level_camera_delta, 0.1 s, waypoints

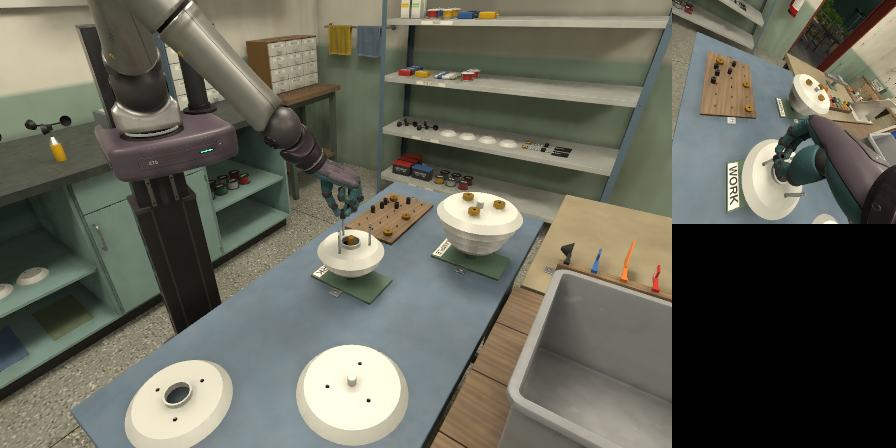R 1 408 740, 2 100 1, 96 -3 29, 5, tips 15 38 124, 23 58 125, 7 58 124, -10 42 56, -22 41 51. Base. Camera 577, -1 51 86, 100 3 0

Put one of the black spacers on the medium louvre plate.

R500529500501499499495t501509497i500496499m500497499r500500500l501499501 B500501500
